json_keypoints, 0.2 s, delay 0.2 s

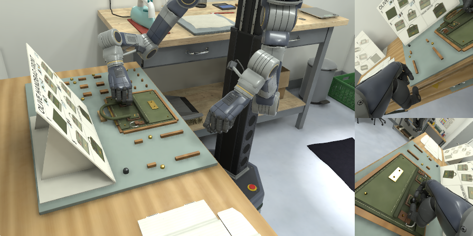R 478 -124 23, 0 -1 -100, 35 94 -1, 9, tips 18 32 106, 18 67 108, 6 45 70, -10 41 62, -22 41 56. L 418 272 75, 0 0 -100, -97 26 0, 10, tips 18 -29 107, 17 -65 108, 7 -43 74, -10 -40 66, -21 -39 60. Base. Camera 1077 736 640, -60 -58 -55, -72 70 4
{"right": {"points": [478.5, -122.8, 143.3, 473.4, -137.0, 23.4, 483.3, -110.1, 23.2], "thumb": [17.6, 32.2, 105.7], "index": [18.1, 66.9, 107.7], "middle": [6.4, 44.7, 69.6], "ring": [-9.6, 40.6, 62.4], "little": [-21.8, 41.1, 56.3]}, "left": {"points": [417.4, 272.3, 195.3, 403.0, 275.6, 75.2, 432.0, 267.9, 75.3], "thumb": [17.9, -29.1, 106.8], "index": [17.5, -65.0, 107.8], "middle": [6.6, -43.2, 74.3], "ring": [-9.8, -39.9, 66.4], "little": [-21.4, -38.7, 59.9]}, "base": [0.0, 0.0, 0.000]}

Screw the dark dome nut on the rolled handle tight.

{"right": {"points": [478.8, -122.9, 143.3, 475.2, -133.1, 23.3, 482.2, -114.3, 23.2], "thumb": [7.4, 39.8, 104.2], "index": [28.3, 58.4, 106.3], "middle": [6.4, 44.7, 69.2], "ring": [-9.6, 41.0, 62.0], "little": [-21.7, 41.1, 56.3]}, "left": {"points": [417.7, 272.2, 195.2, 403.1, 275.6, 75.2, 432.6, 267.8, 75.2], "thumb": [17.9, -29.2, 106.7], "index": [17.4, -64.9, 107.7], "middle": [6.6, -43.3, 74.5], "ring": [-9.8, -39.9, 66.3], "little": [-21.2, -38.7, 59.9]}}
